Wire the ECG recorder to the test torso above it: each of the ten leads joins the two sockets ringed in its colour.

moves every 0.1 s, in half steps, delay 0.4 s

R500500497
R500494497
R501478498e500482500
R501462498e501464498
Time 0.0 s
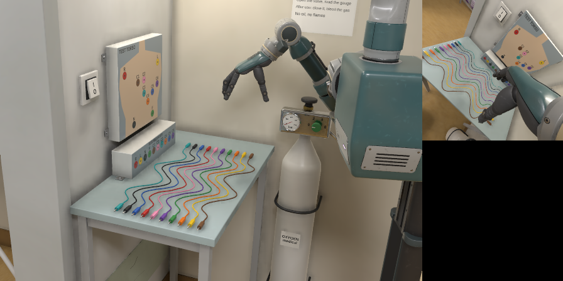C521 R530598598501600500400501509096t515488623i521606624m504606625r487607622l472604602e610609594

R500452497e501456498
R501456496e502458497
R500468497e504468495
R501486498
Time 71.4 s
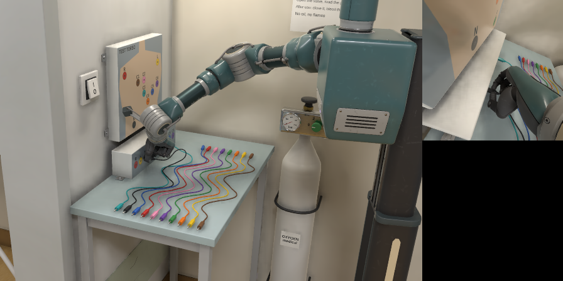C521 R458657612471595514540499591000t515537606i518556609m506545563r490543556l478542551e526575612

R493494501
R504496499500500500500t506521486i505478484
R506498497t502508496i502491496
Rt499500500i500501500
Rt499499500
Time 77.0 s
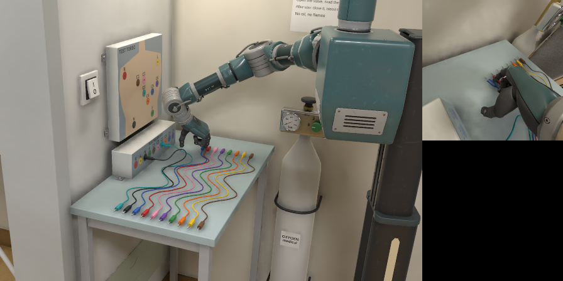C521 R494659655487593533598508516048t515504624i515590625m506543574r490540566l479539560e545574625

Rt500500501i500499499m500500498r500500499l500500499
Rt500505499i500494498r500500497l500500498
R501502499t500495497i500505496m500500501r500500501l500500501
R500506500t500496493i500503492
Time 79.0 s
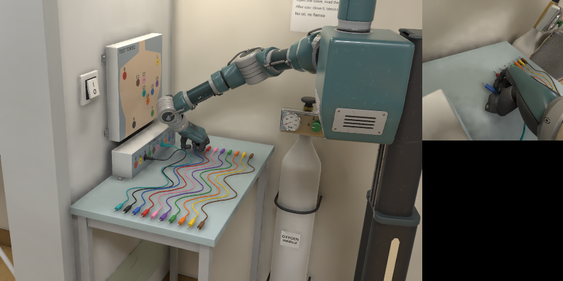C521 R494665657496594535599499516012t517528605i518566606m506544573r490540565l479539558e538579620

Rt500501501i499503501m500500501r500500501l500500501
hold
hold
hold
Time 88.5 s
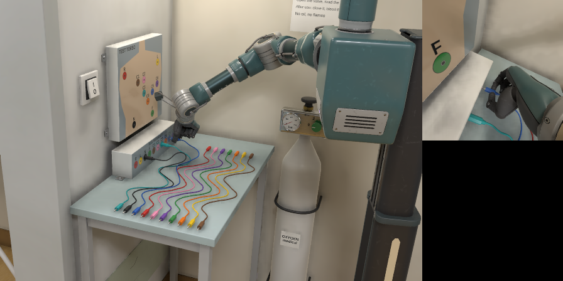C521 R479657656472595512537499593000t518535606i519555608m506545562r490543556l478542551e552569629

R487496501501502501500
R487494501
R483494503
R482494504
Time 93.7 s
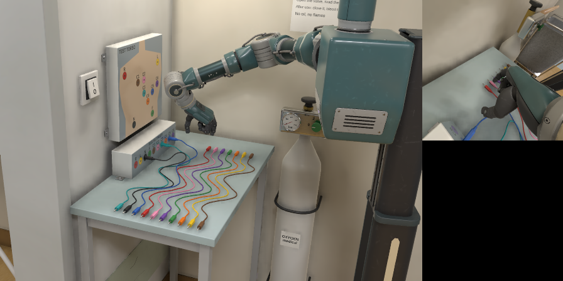C521 R499646654493593535600508499047t515504623i515589625m506543574r490540566l478539559e550568629

hold
hold
hold
R503506497
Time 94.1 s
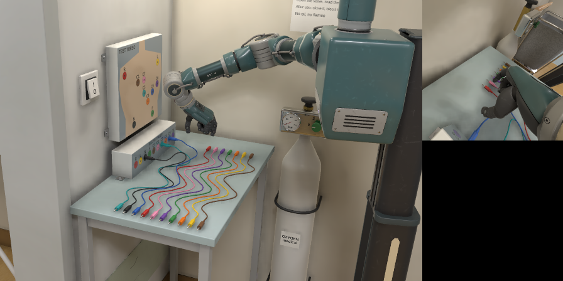C521 R499647655495593535600508494047t515504623i515589625m506543574r490540566l478539559e549568628

R503516497
R501524499
R500530497
R501536496
R503538497500498500500
R503530497
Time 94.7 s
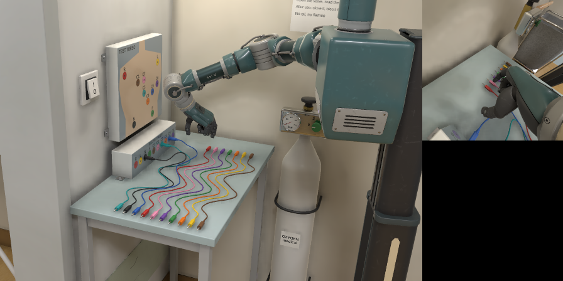C521 R500649655495593535600508494047t515504623i515589625m506543574r490540566l478539559e548569628

R503522497
R500512497
R500508497
hold
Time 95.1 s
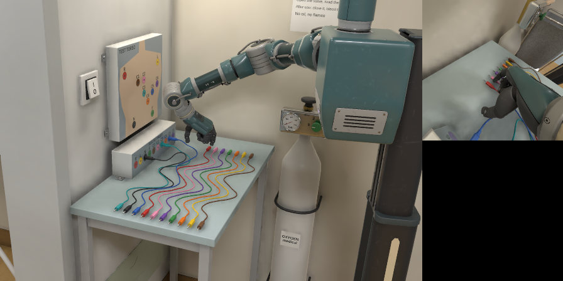C521 R499657655495593535600508495047t515504623i515589625m506543574r490540566l478539559e546573626

hold
Rt500501499i500497496
Rt501505498i501497499
R501498499t501514500i501487500m500500498r500500499l501500499
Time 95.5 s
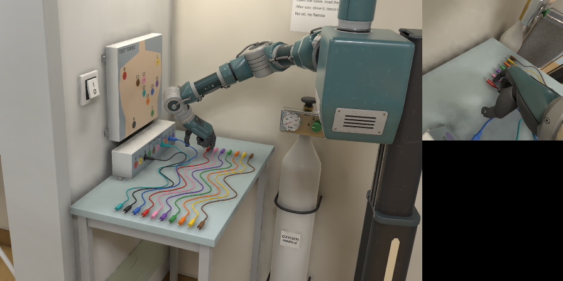C521 R499660655495593535600508495047t515504623i515589625m506543574r490540566l478539559e545574625

Rt500501497i500500498m500501500r500500501l501500500
Rt500502502i500497499m500500499r500500499
Rt500500501i500499499m500500498r500500498l500500499
R501500499t500505499i500495498m500500497r500500497l500500498
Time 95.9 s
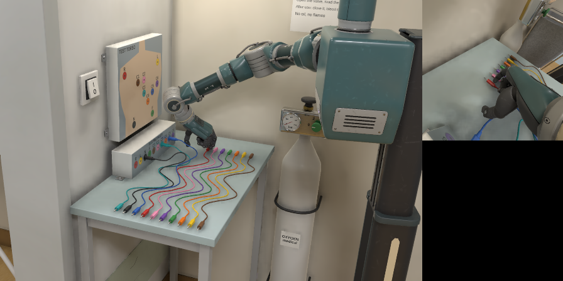C521 R499660655495593535600508495042t515507622i515586623m506543574r490540566l478539559e545574625

R501504499t500498493i500502494m500500501r500500501l500500501
R501508501i500503492m500500503
R501510501501500499500t500496494i500502492
R501510501501500496500t500503491i500498492
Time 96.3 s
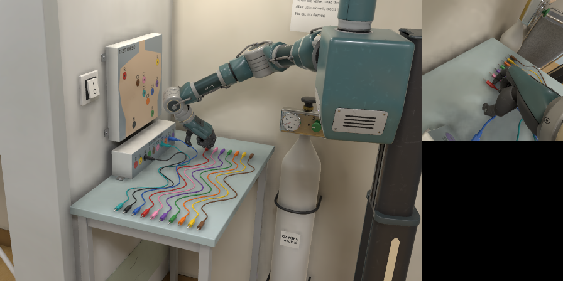C521 R499660655495593535600508495035t515512623i515581622m506544572r490540564l479539559e545574625

R501512501500500494500t500505491i500497494
R501512501500500494500t499505498i500496499
R501510501500500494500t500512498i502489497m500500497r500500498l500500498
R500506500500500494500t501503497i501496499m499500500r499500500l500499500
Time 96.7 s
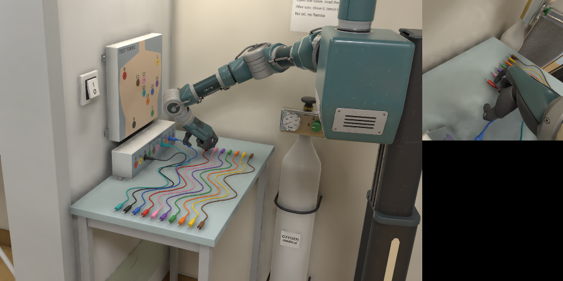C521 R499662655495593536600507495037t516510615i515581612m506544574r490540566l479539560e544575624

R501504499500500494500i501498499m500500501r500500501
R501502499500500494500t501498498i500501501l500500501
Rt500502499i500497500
Rt500507499i501493498m500500497r500500497l501501498
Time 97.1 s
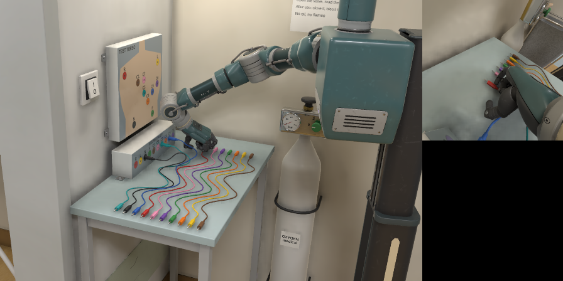C521 R499664656499594535600503495023t516520609i517572607m506544573r490540565l479539559e541578622

Rt500501500i500501500m500500499r499500500l501500500
Rt501503500i500498501r500500501
Rt501503500m500500502l500500501
Rm500500501
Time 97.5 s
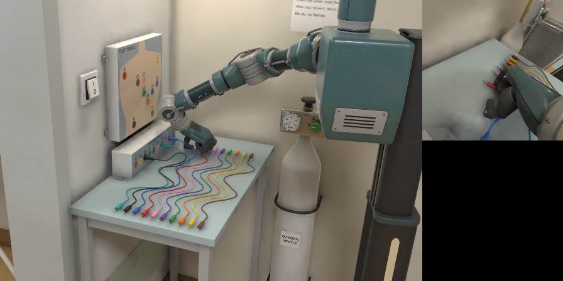C521 R499665656502594535600499495022t516520606i517571607m506544575r490540566l479539560e539579620

Ri500497499r500500499
Rt500507498i501492497m500500497r500500497l500500498
Rt501512496i502488495l500500497
Ri502490496m500500497r500500497l501500497
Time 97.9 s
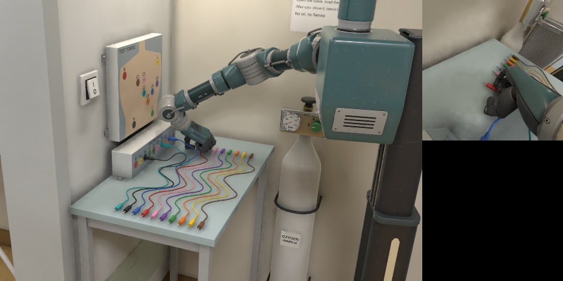C521 R499665656502594535600499495017t517524606i517569608m506544574r490540566l479539560e539579620

Rt500495502i499507503m500500502r500500502l500500502
Rt499491504r500500502l500500502
Ri498510504
Ri499503501m500500501r500500501l500500501
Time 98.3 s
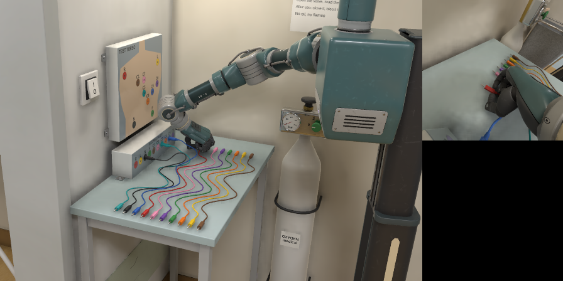C521 R499665657502594535600499495002t518534603i519559604m506543571r490540564l479539557e539579620

Rt500499500
Ri500499500
R503498503
R503500503
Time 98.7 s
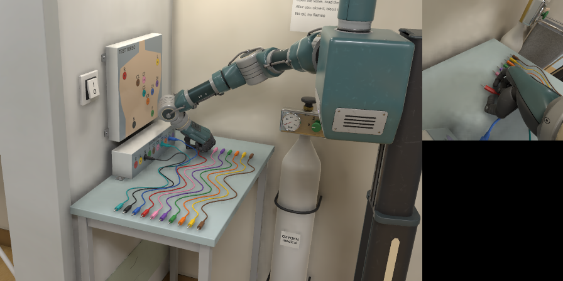C521 R499665657502594535600499495014t517527607i517568608m506543574r490540565l479539559e539579620

R503502500
R503504497
R501504499
R501504499
R501504496
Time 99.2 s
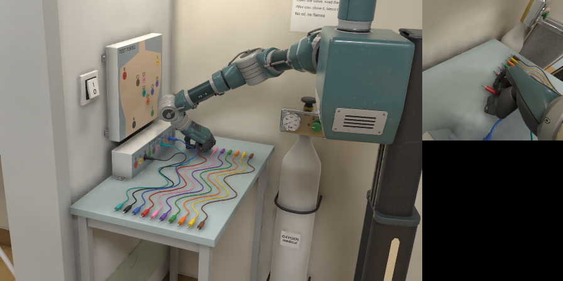C521 R499665657502594535600499495014t517527606i517567608m506543574r490540566l479539560e539579620

R501498499
R501498499
hold
hold
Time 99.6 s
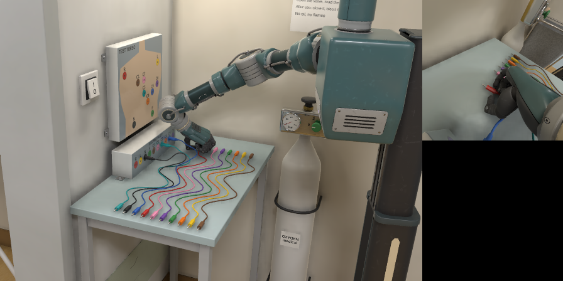C521 R499666657502594535600499495013t517527606i517567608m506543574r490540566l479539560e538580619

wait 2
Rt500502501i500498500
Rt500505500i501495500
R503498497
Ri501495500
Rt500502500i500495500
Ri500495500
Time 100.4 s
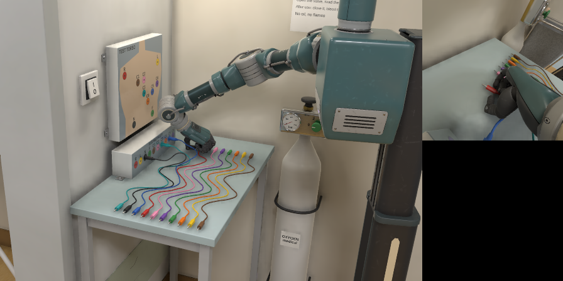C521 R499666657502594535600499495013t518527606i517567608m506543574r490540566l479539560e538580620

Rt500502500i500495500
Rt500503500i501495500
Rt500500499i500499500
Rt500504497i501495496m500500499r500500499l500500499
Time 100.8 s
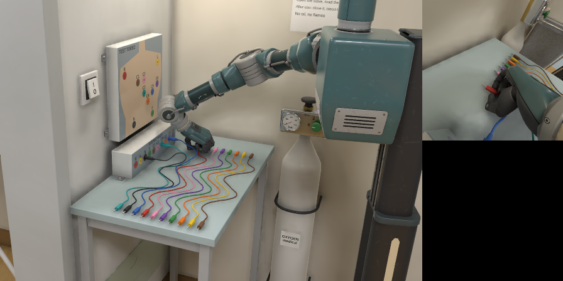C521 R499666657502594535600499495005t518532606i518560608m506543574r490540566l479539560e538580620

Rt501511494i502490493m500500497r500500497l501500497
Rt502515493i503487491
Rm500500497r500500497l501501497
Rt502514493i503486492m500500497r500500497l501500497
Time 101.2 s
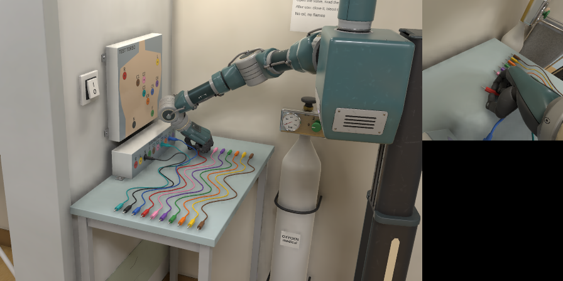C521 R499666657502594535600499495002t518533607i519557609m506543574r490540566l479539560e538580620

Rt502513494i503487493m500500497l500500498
Rt501508497i502491496m500500497r500500497l500500498
Rt501506498i501494497m500500497l500500498
Rt501506497m500500497r499501497l500501498
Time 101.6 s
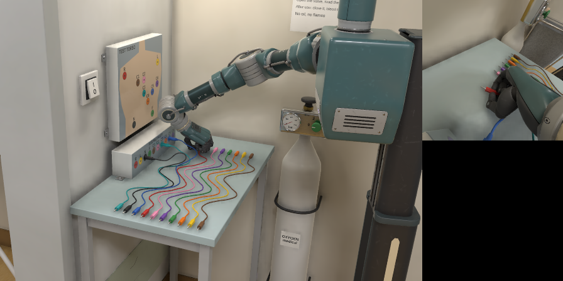C521 R499666657502594535600499495000t518535605i519556607m507543571r491540563l479539557e538580620

Rm500500497l500501498
Ri502493496
R501494496t501507497m500501498r500501499l500501499
R501488496i501492496l500501499
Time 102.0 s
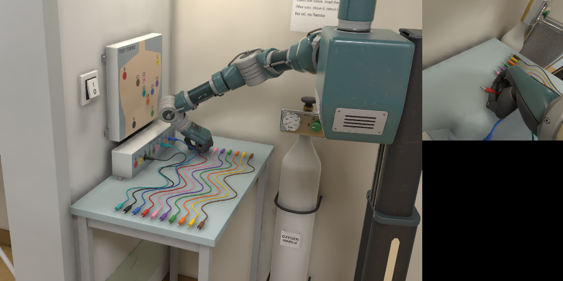C521 R499666657502594535600499495000t518535606i519555608m507544567r491540559l479540554e538580620

R500472494500494500500t501508496m500501499r500501499
R497460489500486500500i501492495r500501499
R493450473501478501500r500501499
R486448457501472501500i502491495r500501499
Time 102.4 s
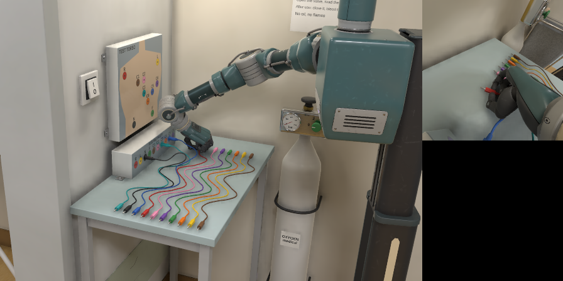C521 R499666657502594535600499495000t518535606i520556608m507544564r490541557l478541552e538580620

R479452442503466503500t502510495i502490494
R474460433503462503500t502511494i502489493
R470470426503460503500
R470476423503460500500t502512494i501488493
